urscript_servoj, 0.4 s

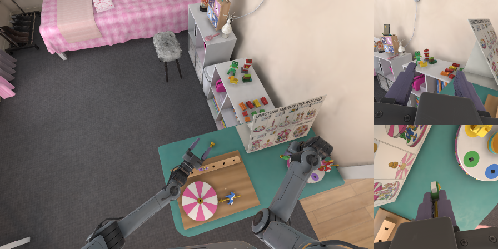R joints -2 1 44 98 10 -91 -15, 308 -551 160, 4 -9 -100, -63 -78 4, 12. L joints 2 9 -63 69 23 28 3, 397 -111 178, 73 -68 6, -66 -72 -24, 66. Torso joints 673. Base. Head -6 69. Camera 216 -5 960, 36 -4 -93, -10 -100 0
servoj([-0.0393, 0.0126, 0.7697, 1.7066, 0.1806, -1.5960, -0.2705]) # right
rq_move(222) # right
servoj([0.0364, 0.1617, -1.0989, 1.2037, 0.4008, 0.4900, 0.0474]) # left
rq_move(77) # left
set_torso([0.673])
set_base([0.000, 0.000, 0.0000])
set_head([-0.0985, 1.2000])

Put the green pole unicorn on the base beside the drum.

servoj([0.1072, 0.1670, 1.0251, 1.3841, -0.0635, -1.5771, -0.6439]) # right
rq_move(255) # right
set_base([0.000, 0.000, -0.0001])
